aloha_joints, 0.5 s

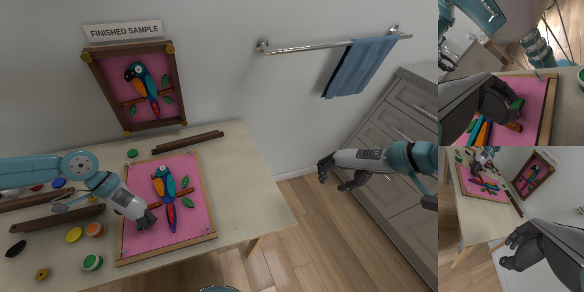R joints 103 88 -106 128 90 -43 -13, 400 -294 145, 0 0 -100, 65 76 0, 27, tips 15 26 125, 24 67 126, 6 68 125. L joints 90 62 -114 113 115 -48 -82, 343 218 31, 0 -1 -100, 38 92 -1, 18, tips 15 -29 124, 24 -62 126, 6 -62 125. Torso joints 262. Base. Head 0 49. Camera 165 0 554, 66 0 -75, 0 -100 0
[1.578, 1.090, -1.998, 1.967, 2.008, -0.838, -1.440, 0.19, 0.015, -0.029, 0.124, 0.024, -0.062, 0.126, 0.006, -0.062, 0.125, 1.791, 1.532, -1.854, 2.232, 1.571, -0.751, -0.226, 0.28, 0.015, 0.026, 0.125, 0.024, 0.067, 0.126, 0.006, 0.068, 0.125, 0.262, 0.000, 0.000, 0.000, 0.000, 0.849]

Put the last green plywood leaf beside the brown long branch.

[1.576, 1.090, -1.998, 1.965, 2.008, -0.836, -1.441, 0.28, 0.015, -0.025, 0.124, 0.024, -0.067, 0.126, 0.006, -0.066, 0.125, 1.791, 1.532, -1.854, 2.232, 1.571, -0.752, -0.226, 0.28, 0.015, 0.025, 0.125, 0.024, 0.067, 0.126, 0.006, 0.068, 0.125, 0.262, 0.000, 0.000, 0.000, -0.001, 0.849]
